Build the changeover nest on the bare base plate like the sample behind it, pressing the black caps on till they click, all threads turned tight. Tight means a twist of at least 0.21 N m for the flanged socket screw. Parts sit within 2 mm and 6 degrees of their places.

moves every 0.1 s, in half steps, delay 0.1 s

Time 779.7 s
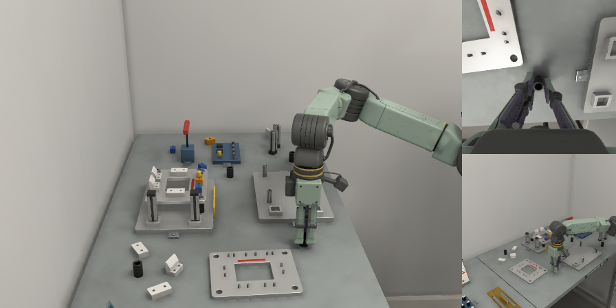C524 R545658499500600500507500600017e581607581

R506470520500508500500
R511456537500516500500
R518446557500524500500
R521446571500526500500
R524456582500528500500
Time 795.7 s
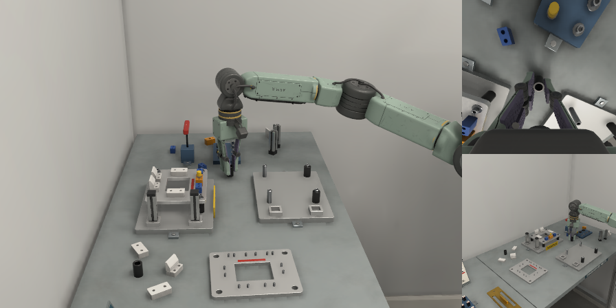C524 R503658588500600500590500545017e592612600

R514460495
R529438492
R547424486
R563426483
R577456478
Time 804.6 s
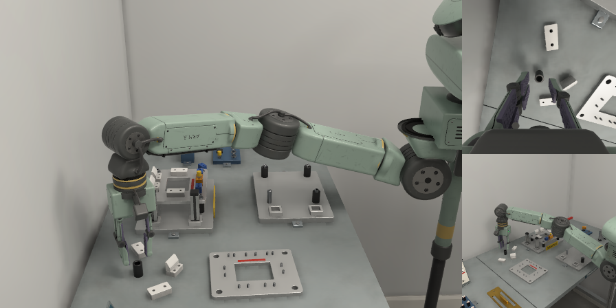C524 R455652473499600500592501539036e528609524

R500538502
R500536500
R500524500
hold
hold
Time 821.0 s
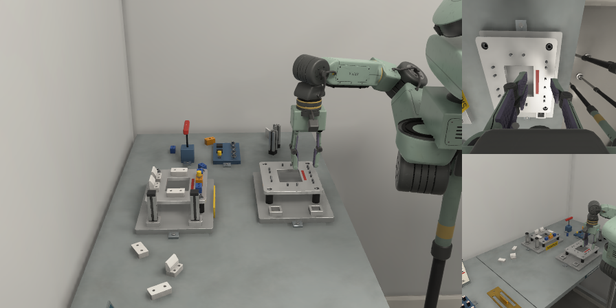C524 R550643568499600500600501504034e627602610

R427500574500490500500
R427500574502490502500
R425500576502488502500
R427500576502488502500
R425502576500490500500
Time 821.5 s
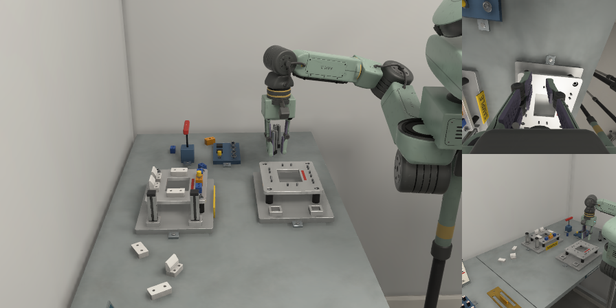C524 R532642587500600500599500514026e614605611

R425502574500490502500
R429508572502490502500
R432516569502490502500
R440526562502490500500
R448536551502492502500
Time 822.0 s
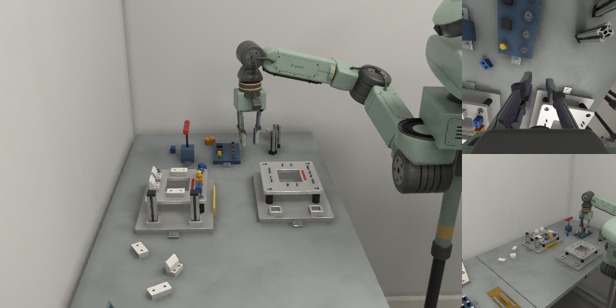C524 R514644606500600499597500523026e599608611

R461540539502492502500
R470538530
R482524516
R493512505
hold
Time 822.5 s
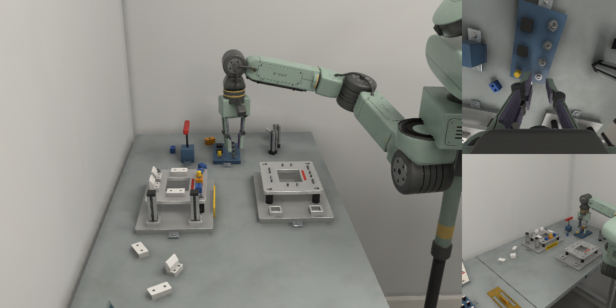C524 R506652614500600500596500527026e594612611

R500500500500498500500
hold
hold
R502510500
R502520500
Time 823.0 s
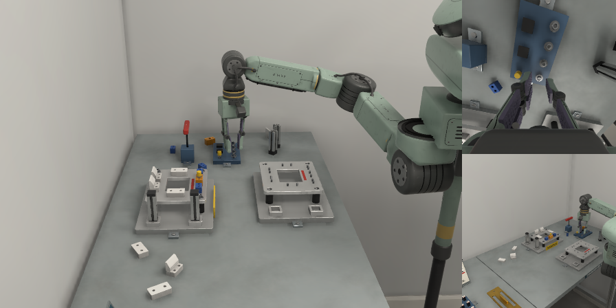C524 R506652614500600500596500528026e594612611

R502526500
R502524500
R500516502
hold
R500500500
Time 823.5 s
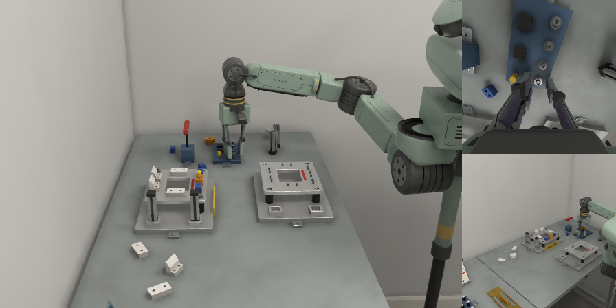C524 R506658614500600500596500528026e595614612

R500500498500500500482
R500500500
R500500500
hold
hold
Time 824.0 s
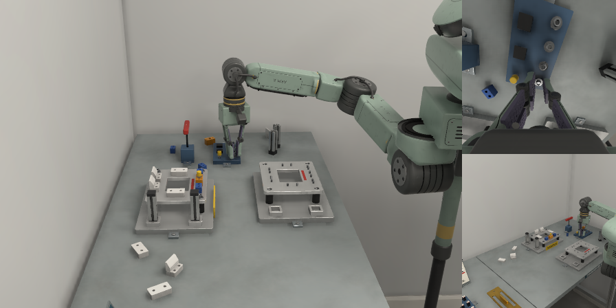C524 R506658614500600500596500528006e595614612

R500500500500500500497
hold
hold
hold
hold
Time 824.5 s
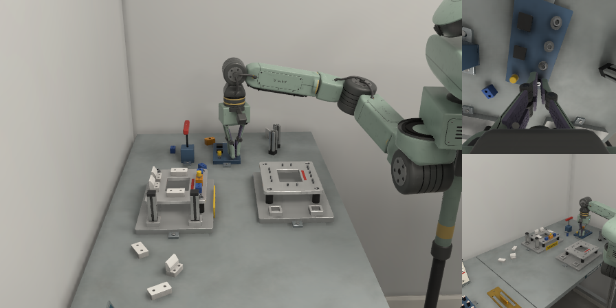C524 R506658614500600500596500528005e595614612

R500492500
R500484500
R500476500
R501472496
R507462479
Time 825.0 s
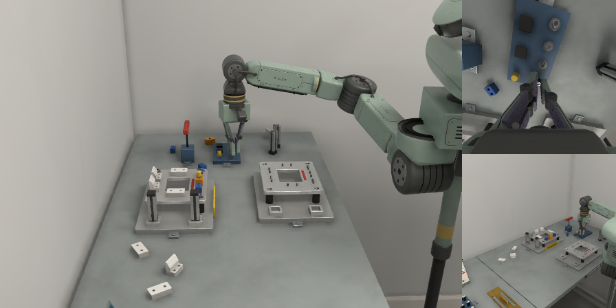C524 R506654614500600500596500528004e595612611

R514450456
R522448435
R526452418
R528468410
R531480401
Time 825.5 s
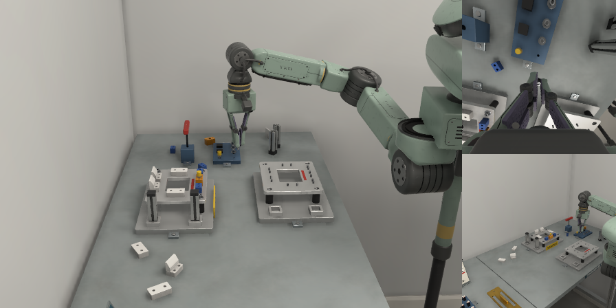C524 R511642599499600500596501528004e598606610

R531492401
R531496399
R531500399
R531502399
R531502397498500500500
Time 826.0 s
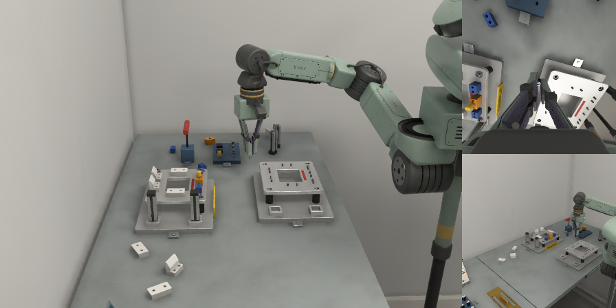C524 R519641573499600501596501528004e599602609

R531500399e491476489
R531500399
R530502405
R522512422
R515520446
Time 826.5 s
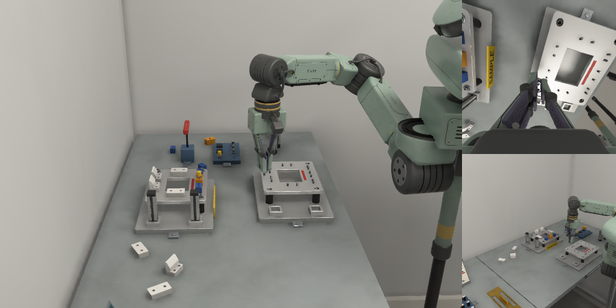C524 R527641548499600501596501528004e594597606

R508516471
R503508490
hold
hold
R498504502
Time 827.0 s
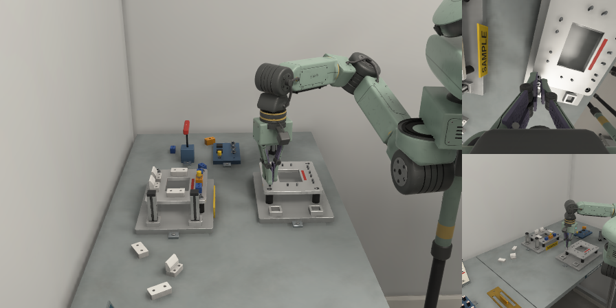C524 R528644543499600500596501528004e593597605

R498508502
R498512502
R500512500
R500514500
R500516500
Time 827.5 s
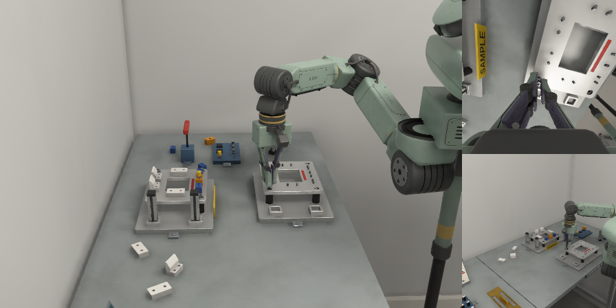C524 R528646543499600500596501528004e593598606

R500514500
hold
R498504500
hold
R498504500500500500518
hold
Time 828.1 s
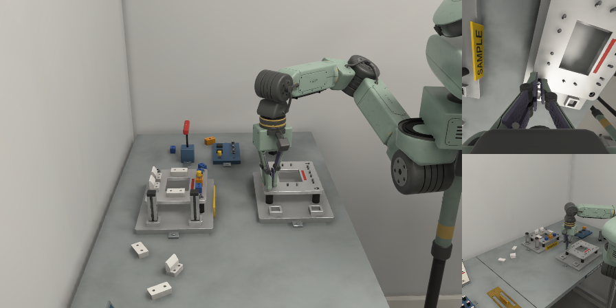C524 R528648543499600500596501528005e593599606

hold
hold
hold
hold
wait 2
R500494500
